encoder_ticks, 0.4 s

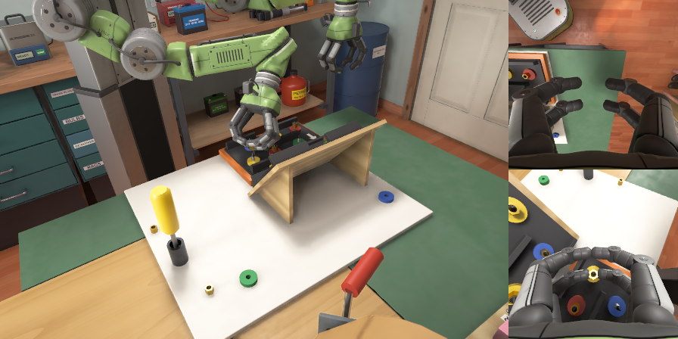R joints -37 -14 55 52 75 158 -41, 402 -124 87, -1 -67 -74, -100 1 1, 0, tips 18 -8 130, 18 5 130, -18 13 131, -18 -13 131. L joints 6 -16 82 39 131 133 5, 507 243 156, 0 0 -100, 51 86 0, 30, tips 18 23 131, 18 -23 131, -18 -22 130, -18 23 131. Torso joints 815. Base. Camera 778 -715 529, -43 69 -59, 88 48 -7
1629,1884,2676,2639,2898,3846,1579,0,18,-8,130,18,5,130,-18,13,131,-18,-13,131,2117,1870,2977,2493,3542,3558,2102,30,18,23,131,18,-23,131,-18,-22,130,-18,23,131,815,0,0,2048

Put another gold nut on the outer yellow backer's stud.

1630,1889,2661,2650,2909,3836,1588,0,18,-6,130,18,2,129,-18,8,129,-18,-8,129,2117,1871,2977,2492,3543,3558,2101,30,18,23,131,18,-23,131,-18,-23,131,-18,23,131,815,0,0,2048
